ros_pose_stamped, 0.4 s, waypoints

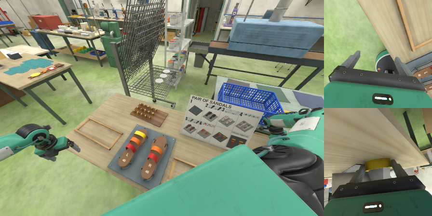R 89 -889 820, -76 -7 -65, 9 -100 0, 79. L 539 357 931, 0 0 -100, 3 -100 0, 105. Base. Head -23 46. Camera 128 -33 1526, 64 -27 -72, -39 -92 0
right_pose: {position: {x: 0.0890, y: -0.8890, z: 0.8197}, orientation: {x: 0.906, y: 0.041, z: -0.420, w: 0.017}}
right_gripper: {position: 0.0787}
left_pose: {position: {x: 0.5387, y: 0.3571, z: 0.9314}, orientation: {x: 1.000, y: 0.014, z: 0.000, w: 0.000}}
left_gripper: {position: 0.1050}
base: {forward: 0.0000, left: 0.0000, turn_left: 0.000}
head: {pan: -0.398, tilt: 0.799}

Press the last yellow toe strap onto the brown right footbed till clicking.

right_pose: {position: {x: 0.1226, y: -0.8647, z: 0.9667}, orientation: {x: 0.932, y: 0.071, z: -0.355, w: 0.026}}
right_gripper: {position: 0.0691}
left_pose: {position: {x: 0.5388, y: 0.3570, z: 0.9314}, orientation: {x: 1.000, y: 0.014, z: 0.000, w: 0.001}}
base: {forward: 0.0000, left: -0.0001, turn_left: 0.000}
